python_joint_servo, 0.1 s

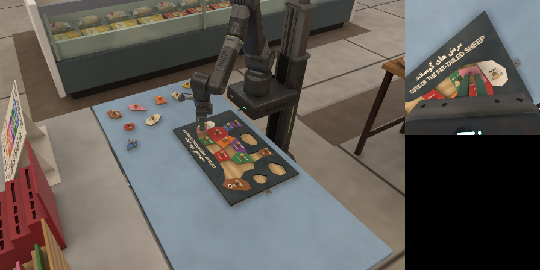R joints -30 39 96 0 46 -119, 485 172 63, 0 0 -100, -51 -86 0, 13. Torso joints 430. Base. Camera 1014 1163 945, -36 -68 -64, -88 48 -1
arm.servo_j([-0.527, 0.682, 1.667, -0.003, 0.795, -2.080])
arm.gripper.move(0.013)
torso.move(0.430)
base.move(0.000, 0.000, 0.000)

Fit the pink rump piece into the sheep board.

arm.servo_j([-0.531, 0.712, 1.682, -0.004, 0.749, -2.104])
arm.gripper.move(0.000)
